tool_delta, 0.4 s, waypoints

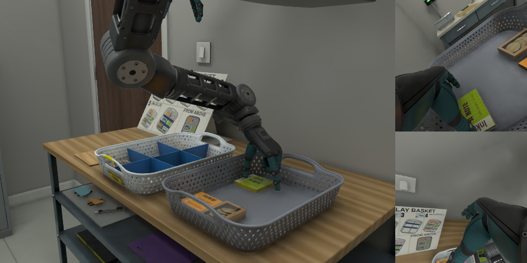R -57 -96 1184, -7 100 6, 99 7 14, 96, tips 15 -12 123, 21 106 124, 4 106 125, -13 107 122. L 168 340 823, -1 100 0, -66 0 75, 62, tips 15 6 124, 15 -98 125, 6 -44 74, -10 -40 66. Base. Camera 367, 0 25 97, 100 0 0

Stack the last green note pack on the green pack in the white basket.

R500500500 L501508494500500500496t500496501i500500500m500500500r500500500 B500500500
